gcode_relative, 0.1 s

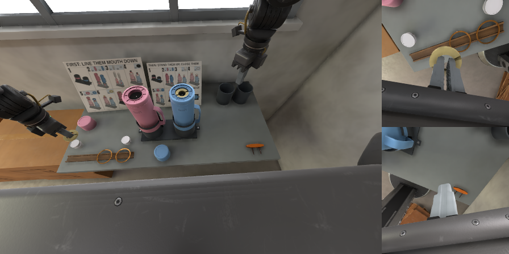R 499 -215 360, 0 0 -100, 63 -78 0, 0. L 387 497 210, 0 0 -100, -54 -84 0, 6. Base. Camera 117 -4 694, 49 -3 -87, -6 -100 0

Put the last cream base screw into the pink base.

T1 G91 G1 X-0.4 Y-21.4 Z0.9 A0.1 B0.2 C-0.6 S0.3
T2 G91 G1 X8.9 Y-19.1 Z12.7 A-0.1 B0.2 C0.8 S11.0
